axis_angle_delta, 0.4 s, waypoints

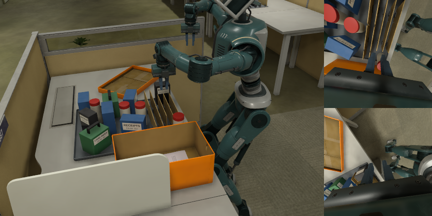R 274 -268 318, 1 0 -100, -100 0 -1, 26. L 416 178 258, 2 -7 -100, -97 -25 0, 16. Base. Camera 330 1470 949, 7 -84 -53, -100 -5 -4

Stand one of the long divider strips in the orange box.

right position: 0.0 0.1 0.0
left position: 0.0 0.1 0.0
base: 3.1 -4.6 0.1
